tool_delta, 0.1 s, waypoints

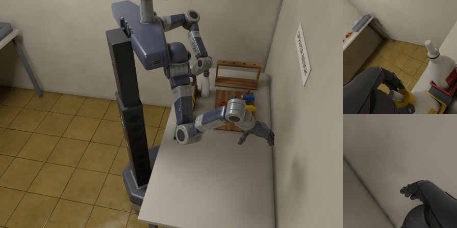R 321 919 754, 0 100 0, 99 0 14, 96, tips 15 -12 123, 21 106 124, 4 106 125, -13 107 122, -28 104 102. L 82 1134 1404, 0 100 0, 80 0 -60, 28, tips 26 -25 124, 23 -69 126, 5 -66 125, -10 -43 56, -22 -42 51. Base. Camera 1331, -2 71 71, 100 3 0

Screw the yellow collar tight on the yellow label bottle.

R500500500r500500500 L501500500500500520484t488465486i499519495m500513494r500500500l500500500
